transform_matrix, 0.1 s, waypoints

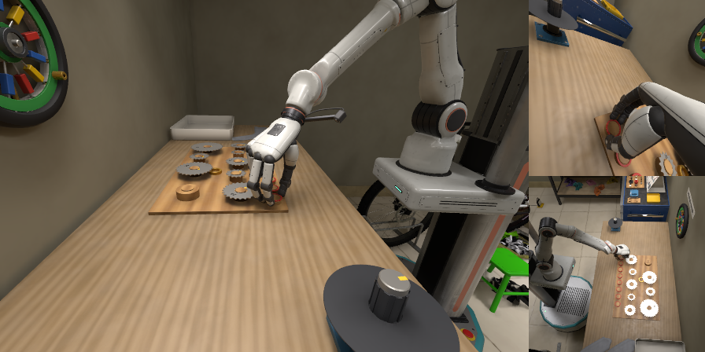R 591 252 32, 0 0 -100, 68 73 0, 35, tips 21 37 176, 34 93 178, 9 95 178, -14 57 90, -30 56 81. Base. Camera 611 808 319, 1 -92 -39, -100 -3 3
matrix: -0.734 0.679 0.000 0.591 0.679 0.734 -0.001 0.252 -0.001 -0.001 -1.000 0.032; gripper: 0.035; thumb: 0.021 0.037 0.176; index: 0.034 0.093 0.178; middle: 0.009 0.095 0.178; ring: -0.014 0.057 0.090; little: -0.030 0.056 0.081
base: 0.000 0.000 0.000

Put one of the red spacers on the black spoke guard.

matrix: -0.734 0.679 0.001 0.591 0.679 0.734 -0.001 0.252 -0.001 0.000 -1.000 0.040; gripper: 0.021; thumb: 0.022 0.042 0.176; index: 0.034 0.090 0.178; middle: 0.009 0.093 0.178; ring: -0.014 0.057 0.087; little: -0.029 0.057 0.078
